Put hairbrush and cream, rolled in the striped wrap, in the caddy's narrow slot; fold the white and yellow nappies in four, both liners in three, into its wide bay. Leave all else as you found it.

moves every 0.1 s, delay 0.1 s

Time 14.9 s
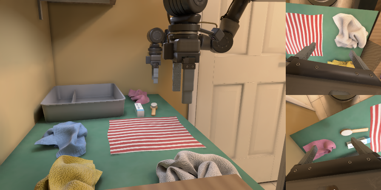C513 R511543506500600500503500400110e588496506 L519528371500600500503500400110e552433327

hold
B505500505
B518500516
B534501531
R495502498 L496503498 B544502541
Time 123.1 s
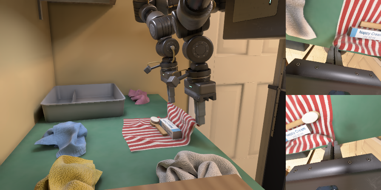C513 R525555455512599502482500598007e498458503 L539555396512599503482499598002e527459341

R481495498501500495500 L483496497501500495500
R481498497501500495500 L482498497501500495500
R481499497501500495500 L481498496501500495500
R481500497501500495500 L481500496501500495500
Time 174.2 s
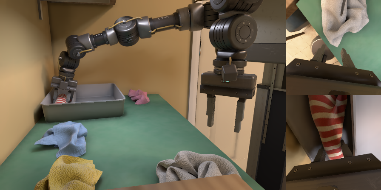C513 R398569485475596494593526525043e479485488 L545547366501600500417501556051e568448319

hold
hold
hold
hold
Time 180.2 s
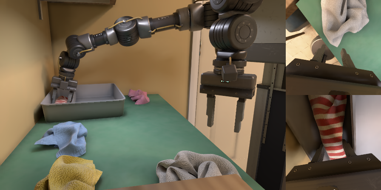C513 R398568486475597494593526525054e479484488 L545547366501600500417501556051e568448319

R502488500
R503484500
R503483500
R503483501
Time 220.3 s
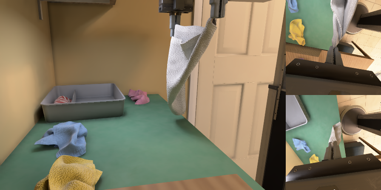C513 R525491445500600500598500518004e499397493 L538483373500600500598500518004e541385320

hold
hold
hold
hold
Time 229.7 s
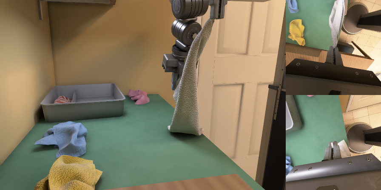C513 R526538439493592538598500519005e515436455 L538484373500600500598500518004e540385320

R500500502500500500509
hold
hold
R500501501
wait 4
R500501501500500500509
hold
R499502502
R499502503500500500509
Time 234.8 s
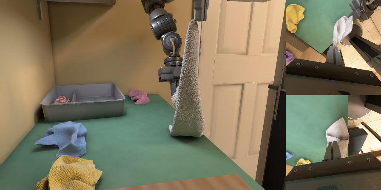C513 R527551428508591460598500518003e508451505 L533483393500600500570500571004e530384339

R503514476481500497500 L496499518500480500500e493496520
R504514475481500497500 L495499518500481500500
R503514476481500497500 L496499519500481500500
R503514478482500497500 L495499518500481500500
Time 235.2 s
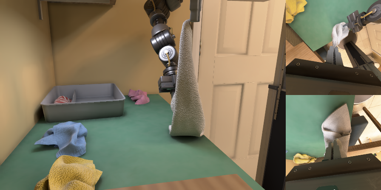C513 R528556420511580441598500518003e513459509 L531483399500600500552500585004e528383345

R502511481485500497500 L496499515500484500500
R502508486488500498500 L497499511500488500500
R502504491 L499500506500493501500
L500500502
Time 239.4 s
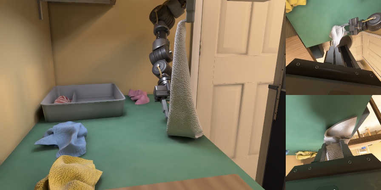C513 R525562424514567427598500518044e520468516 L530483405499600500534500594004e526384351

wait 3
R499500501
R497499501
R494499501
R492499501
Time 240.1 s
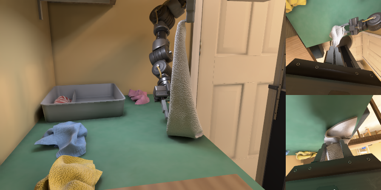C513 R524562424514567427598500518044e520467517 L530483405499600500534500594004e526384351

R493499501
R494499501
hold
hold
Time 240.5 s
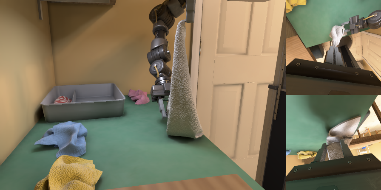C513 R522561424514567427598500518044e519467516 L530483405499600500534500594004e526384351

hold
R500499501
R500498502
R500497503
R500497504
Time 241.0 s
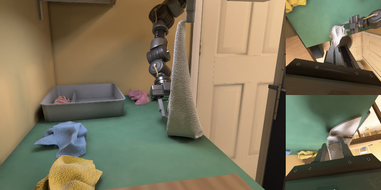C513 R521561425514567427598500518044e519466517 L530483404499600500534500594004e526384351

R499497504
R499497504
R499497503
R500497503
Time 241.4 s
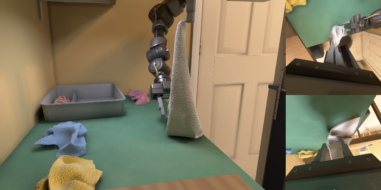C513 R521560426514567427598500518044e518465518 L530483405499600500534500594004e526384351

hold
hold
hold
R499500500
R498500499500500500494
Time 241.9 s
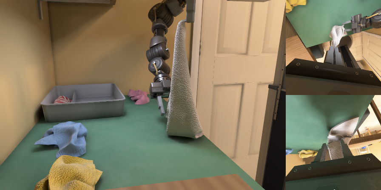C513 R521559427514567427598500518044e518465519 L530483405499600500534500594004e526384351

R496500499
R495500499500500500489
R494500499
R494500498
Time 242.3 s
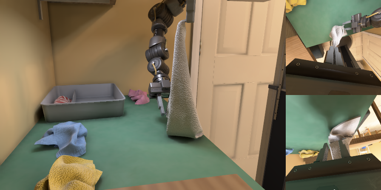C513 R519559427514567427598500518033e518465519 L530483405499600500534500594004e526384351

R496501497
R498502497
R500503497
hold
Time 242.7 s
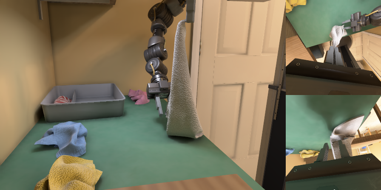C513 R518560426514567427598500518033e518465517 L530483404499600500534500594004e526384351

R501501498
hold
hold
hold
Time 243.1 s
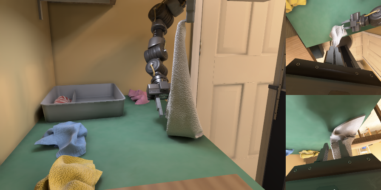C513 R518560425514567427598500518033e518466517 L530483405499600500534500594004e526384351

R500500500500500500495
R501500501500500500487
R503500501
R504500501500500500482
R504500501
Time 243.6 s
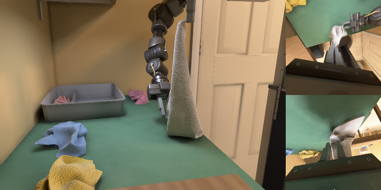C513 R519560425514567427598500518013e518466517 L530483405499600500534500594004e526384351

R503500501500500500495
R504500501
R503500501500500500495
R503500501
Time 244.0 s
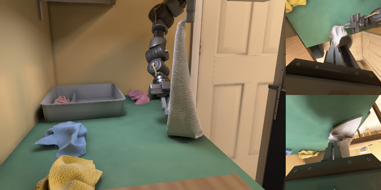C513 R520560426514567427598500518004e519466518 L530483405499600500534500594004e526384351

hold
hold
R501499500
hold
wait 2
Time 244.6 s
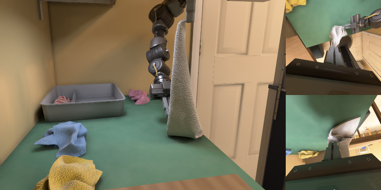C513 R521560426514567427598500518004e519466518 L530483405499600500534500594004e526384351

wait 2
R500496503501500501500e496494501
R500492507502500501500
R499487513504500501500
R500484517506500501500
R499481518506500501500
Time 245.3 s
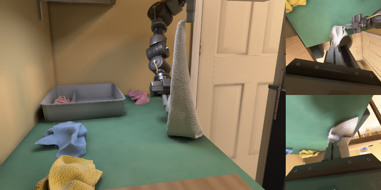C513 R521558428513569429598500518004e517463520 L530483404499600500534500594004e526384352

R500481518506499501500
R500482518506499501500
R500481518506500501500
R500484515506500501500
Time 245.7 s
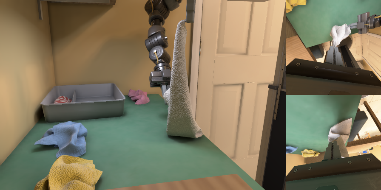C513 R520549436512575435598501518004e513453528 L530483405499600500534500594004e526384352

R500488511
R500494506502499500500e495490501
R500498503501500500500
hold
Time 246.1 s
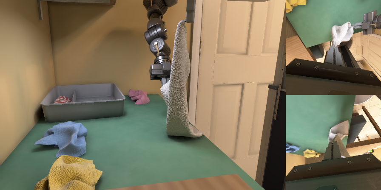C513 R520546440511578439598501518004e511449530 L530483405499600500534500594004e526384352

hold
hold
hold
hold
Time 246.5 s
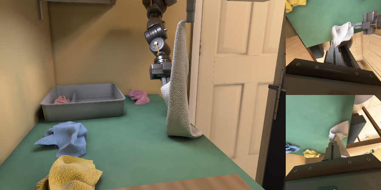C513 R520545440511579439598500518004e511448529 L530483404499600500534500594004e526384351

hold
hold
hold
hold
hold
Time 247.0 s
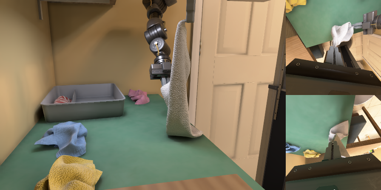C513 R520545440511579439598500518004e511448529 L530483405499600500534500594004e526384351

R500500500500500500509
hold
hold
R500500500500500500509
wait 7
R500497502501500500509
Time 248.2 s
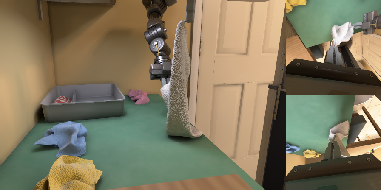C513 R520546440511579439598500518005e511448529 L530483405499600500534500594004e526384351

R500494504503500500500
R499490507505500501509
R499488509506499501500
R499486511506499501500
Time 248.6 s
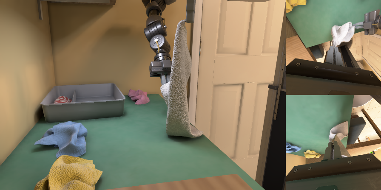C513 R520543442510581443598500518005e510446530 L530483405499600500534500594004e526384351

R499486511506499501500
R498486511507500501500
R499487510507500501500
R499488509506500501509
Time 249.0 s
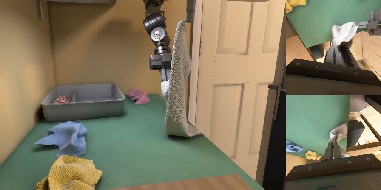C513 R519538446509586450598500519005e508440530 L530483405499600500534500594004e526384351

R500492507504500500500
R499495504502500500500
hold
hold
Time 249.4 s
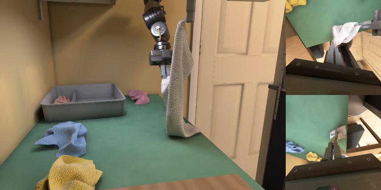C513 R519535449509588454598500519005e506435530 L530483404499600500534500594004e526384351

hold
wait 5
R501501500503500501500
R500502501507500501500
R500504502511500502500
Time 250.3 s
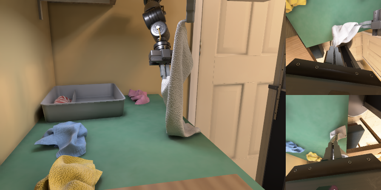C513 R519535449509589455598500519005e506435530 L530483405499600500534500594004e526384351

R499505503514500503500
R500506503516500503500e493500467
R499505503517500503500
R499505504517500503500
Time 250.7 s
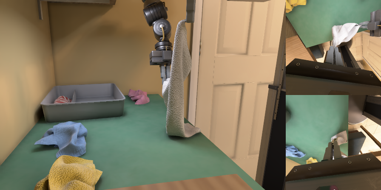C513 R519537450505596473598500519005e502434516 L530483404499600500534500594004e526384352

R498504504517500503500
R499504504516500503500
R500504504514500503500
R500504504509500502500
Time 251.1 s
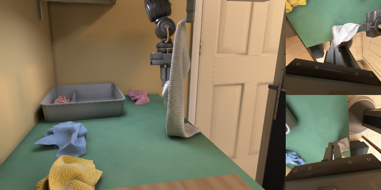C513 R519539451502600492598500519005e501432504 L530483405499600500534500594004e526384352

R499504504
R499504504501500500500
R500503504
R500502502
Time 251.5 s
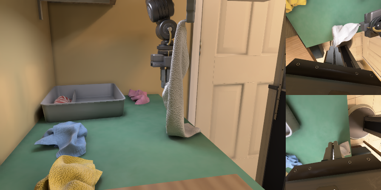C513 R518540453500600500598500518005e501433499 L530483405499600500534500594004e526384351

hold
hold
hold
hold
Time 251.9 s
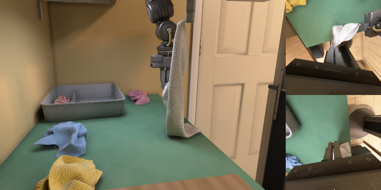C513 R518541453500600500598500518005e501433499 L530483404499600500534500594004e526384352

R500500501
R500501501
R500501502
R500502502
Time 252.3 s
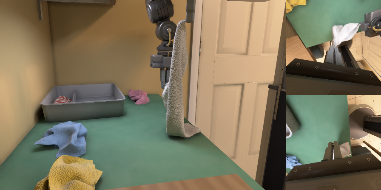C513 R518541453500600500598500518005e501433499 L530483405499600500534500594004e526384351

R500502502
R500503502
R499502502
R499502502
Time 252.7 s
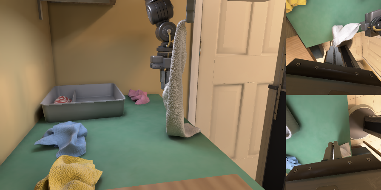C513 R518542454500600500598500518005e502434500 L530483404499600500534500594004e526384351

R499502502
R500503502
R500503502
R500502502
